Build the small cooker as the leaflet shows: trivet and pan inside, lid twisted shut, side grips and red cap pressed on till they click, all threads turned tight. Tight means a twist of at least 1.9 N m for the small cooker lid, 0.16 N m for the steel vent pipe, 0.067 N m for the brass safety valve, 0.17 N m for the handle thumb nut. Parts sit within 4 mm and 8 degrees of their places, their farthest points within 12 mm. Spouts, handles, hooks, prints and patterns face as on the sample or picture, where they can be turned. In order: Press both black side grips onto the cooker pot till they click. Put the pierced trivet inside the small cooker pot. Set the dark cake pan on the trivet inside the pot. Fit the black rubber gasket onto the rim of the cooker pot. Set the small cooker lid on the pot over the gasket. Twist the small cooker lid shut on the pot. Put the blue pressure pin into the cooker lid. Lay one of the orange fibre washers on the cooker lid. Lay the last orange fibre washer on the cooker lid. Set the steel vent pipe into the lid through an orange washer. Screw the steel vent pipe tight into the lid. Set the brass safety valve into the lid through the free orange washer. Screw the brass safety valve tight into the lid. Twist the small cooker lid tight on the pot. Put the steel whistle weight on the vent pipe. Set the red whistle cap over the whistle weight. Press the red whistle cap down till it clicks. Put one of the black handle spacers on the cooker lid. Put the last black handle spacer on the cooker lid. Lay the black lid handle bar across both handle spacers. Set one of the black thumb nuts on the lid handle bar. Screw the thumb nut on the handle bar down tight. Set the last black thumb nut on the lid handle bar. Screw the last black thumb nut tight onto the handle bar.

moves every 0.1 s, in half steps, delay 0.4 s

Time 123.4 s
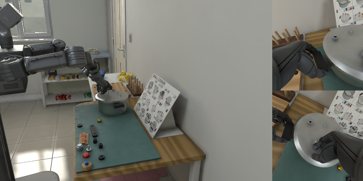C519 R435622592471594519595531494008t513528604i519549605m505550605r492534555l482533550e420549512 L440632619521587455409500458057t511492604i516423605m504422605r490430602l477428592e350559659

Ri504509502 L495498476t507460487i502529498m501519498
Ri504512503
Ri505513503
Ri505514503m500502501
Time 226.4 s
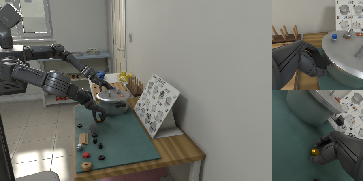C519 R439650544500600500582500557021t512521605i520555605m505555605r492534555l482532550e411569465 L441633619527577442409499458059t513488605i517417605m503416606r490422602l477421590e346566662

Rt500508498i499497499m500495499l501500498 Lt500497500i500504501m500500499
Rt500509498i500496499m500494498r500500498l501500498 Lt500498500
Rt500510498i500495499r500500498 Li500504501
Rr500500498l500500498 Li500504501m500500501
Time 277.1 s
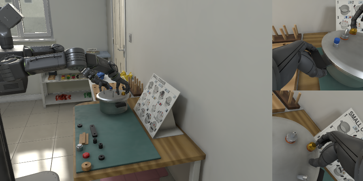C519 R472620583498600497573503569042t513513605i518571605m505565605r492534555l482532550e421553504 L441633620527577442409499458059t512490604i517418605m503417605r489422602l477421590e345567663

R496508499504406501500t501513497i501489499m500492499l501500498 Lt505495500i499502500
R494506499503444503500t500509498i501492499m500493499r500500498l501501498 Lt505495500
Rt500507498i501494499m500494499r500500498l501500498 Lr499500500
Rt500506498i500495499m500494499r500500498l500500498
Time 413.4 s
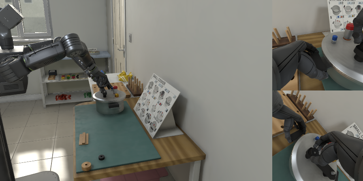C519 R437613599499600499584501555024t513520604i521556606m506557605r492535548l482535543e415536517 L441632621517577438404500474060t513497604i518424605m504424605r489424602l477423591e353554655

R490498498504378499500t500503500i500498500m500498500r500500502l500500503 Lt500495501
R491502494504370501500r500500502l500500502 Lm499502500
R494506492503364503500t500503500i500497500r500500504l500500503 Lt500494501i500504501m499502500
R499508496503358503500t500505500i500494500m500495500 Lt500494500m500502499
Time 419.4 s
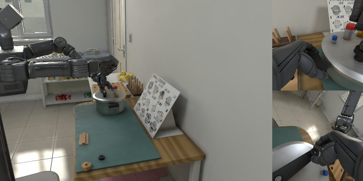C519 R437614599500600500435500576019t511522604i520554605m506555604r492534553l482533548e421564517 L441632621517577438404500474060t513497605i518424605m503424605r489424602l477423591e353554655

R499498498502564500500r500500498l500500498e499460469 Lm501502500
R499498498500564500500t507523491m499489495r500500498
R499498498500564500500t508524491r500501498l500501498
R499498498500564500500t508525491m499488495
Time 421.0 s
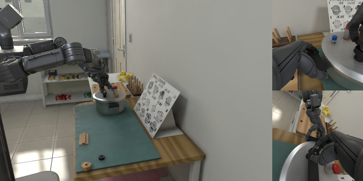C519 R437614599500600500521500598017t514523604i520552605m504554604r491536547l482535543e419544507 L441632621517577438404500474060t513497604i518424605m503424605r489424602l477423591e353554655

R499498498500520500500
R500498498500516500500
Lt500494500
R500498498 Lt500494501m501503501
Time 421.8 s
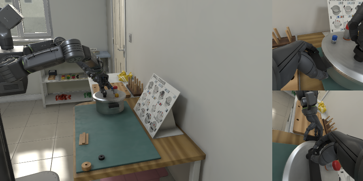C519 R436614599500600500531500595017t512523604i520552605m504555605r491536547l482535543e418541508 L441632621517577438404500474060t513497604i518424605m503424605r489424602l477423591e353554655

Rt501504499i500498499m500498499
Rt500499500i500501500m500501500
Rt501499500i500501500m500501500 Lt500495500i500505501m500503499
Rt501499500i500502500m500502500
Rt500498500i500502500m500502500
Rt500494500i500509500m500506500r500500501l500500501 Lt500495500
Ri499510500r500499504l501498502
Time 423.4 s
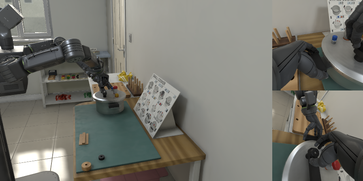C519 R437614599500600500532500595035t512515604i520563605m506563605r491534555l482533548e418541508 L441632621517577438404500474060t513497605i517424605m503424605r489424602l477423591e353554655

R497486493500502500500t501498500i500502500l500500501e496490499 Lt501496500m501503500
R499468485500504500500l500500501
R502460457500506500500 Li501504500
R505462425500508500500l501500501
R510474394500508500500e496504394
R513486376500508500500
R514496368500508500500 Lt500495500
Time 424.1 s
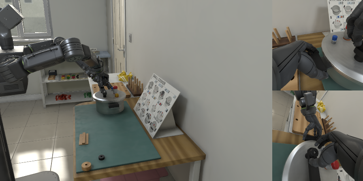C519 R437611598500600500533500594039t513513604i520565605m506565605r491534556l482533549e417538506 L441632621517577438404500474060t513497604i517425605m504424605r489424602l477423591e353554655

R513504363500508500500e477542369 Li499504500
R513508363498508500500
R513512363498508500500
R513514365498508500500e451558382 Lm499502500
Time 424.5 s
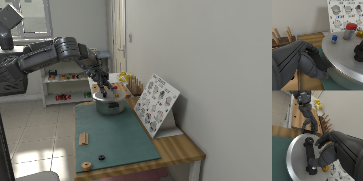C519 R440607578500600501538500592039t513513604i520565605m506565605r491534556l482533550e415538487 L441633621517577438404500474060t513497604i518424605m504424605r489424602l477423591e353554655

R513516365500508502500
R515518366500508502500
R515520364498506500500
R515522366498506500500
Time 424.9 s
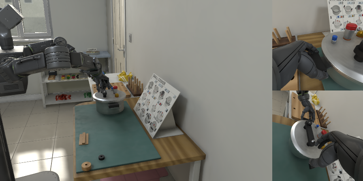C519 R442608558500600501542499591039t513513604i520565605m506565605r491534556l482533550e409546465 L441632621517577438404500474060t513497604i517424605m504424605r489424602l477423591e353554655

R513524365498506500500 Lm501503500
R512526367498506500500
R514526368498508500500
R514526368
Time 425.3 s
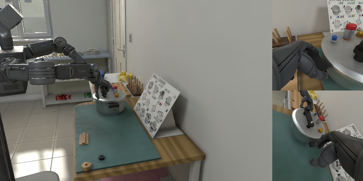C519 R445611536500600501546499589039t513513604i520565605m506565605r491534556l482533550e397556448 L441632621517577438404500474060t513497604i517424605m503424605r489424602l477423591e353554655

R514528368498508501500 Li501504501
R512530369
R511532371500506500500e450528478
R513536372500506500500e455526481 Li500504500
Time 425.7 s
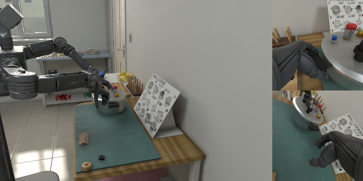C519 R448616513500600501550499587039t513513604i520565605m506565605r491534556l482533550e385564438 L441632621517577438404500474060t513497604i517424605m503424605r489424602l477423591e354554655

R513538372498508500500e466528488 Lt500495501
R513542374498508500500e476514490
R513546376498508500500
R511552383 Lt501495500m500502500
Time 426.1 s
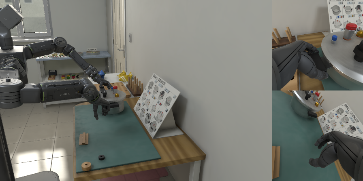C519 R450621491500600501552500585039t513513604i520565605m506565605r491534556l482533550e375569433 L441632621517577438404500473060t513497604i518424606m503424605r489424602l477423591e354554655

R510556394498504500500e512488503
R509554418498504500500e523484507
R505548442
R503534468 Li499504500
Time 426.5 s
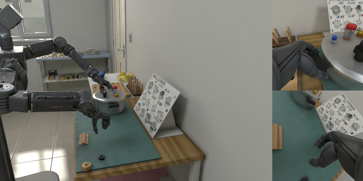C519 R453630467500600501556500583039t513513604i520565605m506565605r491534556l482533550e371571432 L441632621517577438404500473060t512497605i518424605m503424605r489424602l477423591e354553655

hold
hold
Li500504500
hold
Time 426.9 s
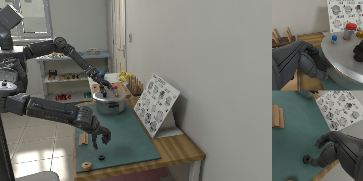C519 R455638456499600501558500582039t513513604i520565605m506565605r491534556l482533550e374569433 L441632621517577438404500473060t512497604i518424605m503424605r489424602l477423591e354553655

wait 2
Lt502495500
R495496503
Lm501503500
hold
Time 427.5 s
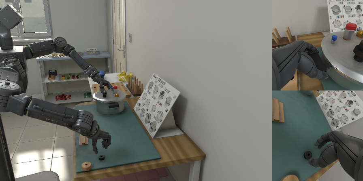C519 R455640455500600500558500582039t513513604i520565605m506565605r491534556l482533550e374569433 L441632621517577438404500474060t512497604i517424605m503424605r489424602l477423591e354553655

hold
R498510501 Lt501495501i501504501
R498524501
R498540501
R498546501
R498544501
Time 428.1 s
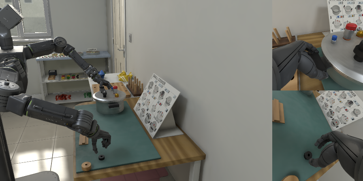C519 R455639455500600500558500582039t513513604i520565605m506565605r491534556l482533550e374569433 L441632621517577438404500474060t513497604i517424605m504424605r489424602l477423591e354554655

R498534501 Li499504500
R498520500 Lt501495500m500503500
hold
hold
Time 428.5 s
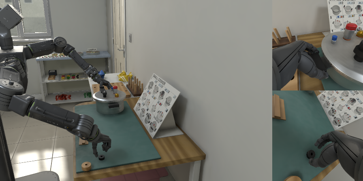C519 R455646456499600500558500582039t513513604i520565605m506565605r491534556l482533550e378568434 L441632621517577438404500473060t513497605i518424606m504424605r489424602l477423591e354553655

Rt500503500i500497500m500498500 Lm499503499
Rt500505500i500495500m500495500
hold
Rt500504500i500495500m500495500 Li500504499
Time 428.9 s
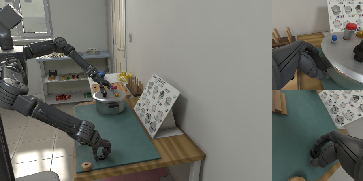C519 R455650456500600500558500582039t513513604i520565605m506565605r491534556l482533550e380568435 L441632621517577438404500474060t513497605i518424606m504424605r489424602l477423591e354553655

Rt500503500i500495500m500495500
Rt500503500i500495500m500495500 Lm501503500
Rt500503500i500495500m500495500 Lt501496500
Rt499504500i500495500m500495500 Li500504501
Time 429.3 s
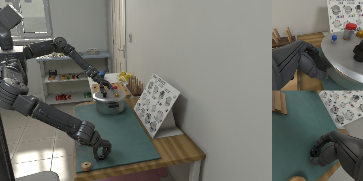C519 R455650456500600500558500582029t513518604i520560605m506560605r491534556l482533550e380568435 L441632621517577438404500474060t513497605i517424605m503424605r489424602l477423591e354553655

Rt499499500i500495500m500501500 Lm500503501
Rt500505499i499499499m500498499r500500499
Rt502512498i499497499m499495498r500500498l500500498
Rt502512497i499498499r500500497
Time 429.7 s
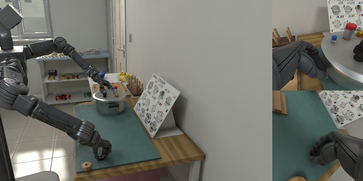C519 R455650456500600500558500582022t513519605i520554606m506555606r491534556l482533550e380568435 L441632621517577438404500474060t513497604i518424605m503424605r489424602l477423591e354553655

Rt501510498i500496499l501500498
Rt500510498i499494499m500493498r500500498l501500498
Rr500500498
Rr500500498l500500498
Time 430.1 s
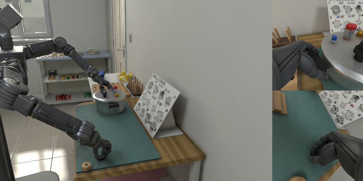C519 R455650456500600500558500582020t513522604i520554605m505555605r491534554l482533548e380568435 L441632621517577438404500474060t513497604i518424605m503424606r489424602l477423591e354553655

hold
Rt501512497i500496498m500495498r500500498l500500498 Lm501503499
hold
R497488503r500500498l500501498
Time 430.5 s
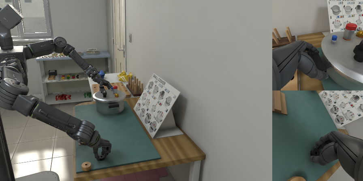C519 R455650456500600500558500582019t513521605i519553606m505554605r492533551l482533546e380568435 L441632621517577438404500474060t513497604i518424605m503424606r489424602l477423591e354554655

R496468509
R494446527
R491432555t500511497m500494498r500501499l500501499
R489428584 Lm500502500
R490430606t500512497i499495499m500493498r500501499
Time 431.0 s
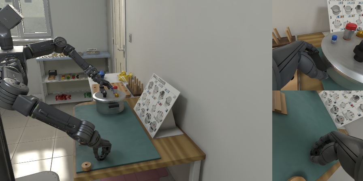C519 R455648456500600500558500582019t513521604i520553605m505554605r492533549l482534544e379568435 L441633621517577438404500474060t513497604i518424605m504424605r489424602l477423591e354553655

R487436618t501514496i499494498m500492497r500501499
R487442626t501515496i499493498
R486446630r500501499 Lt501495501
R486450630
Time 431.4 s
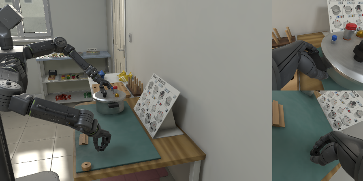C519 R454637468500600500558500582019t513521604i520553605m506555606r492534548l482535543e374568433 L441632621517577438404500474060t513497604i518424605m504424605r489424602l477423591e354553655

R484452630r499501500 Lm500503501
R484454632 Li500504501
R486456632
R485458634
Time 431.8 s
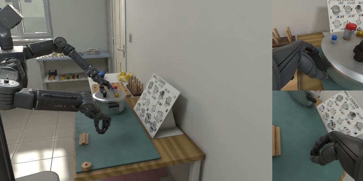C519 R452629486500600499558501582019t513522604i520552605m506554606r492535547l482535543e377567434 L441632621517577438404500474060t513497605i518424605m504424605r489424602l477423591e354553655

R485460634
R485462634 Lt501495500i500504500
R485462634e577468567
R486464632 Lt501496500m500503499
